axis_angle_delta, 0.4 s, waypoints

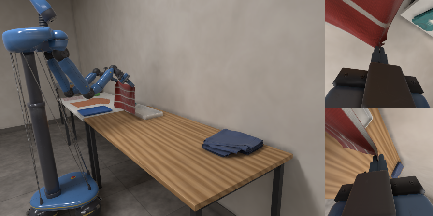R 650 -180 337, 62 -34 -71, 62 -34 71, 5. L 651 195 353, 88 2 -47, -15 96 -22, 2. Base. Camera -268 -2030 628, 53 81 -24, 83 -56 -5

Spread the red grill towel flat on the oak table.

right position: 0.9 -0.1 0.0; gripper: 0.0
left position: 0.9 -0.1 0.0; rotation: 0.98 0.18 -0.08 0.1; gripper: 0.0
base: -0.8 0.1 0.0
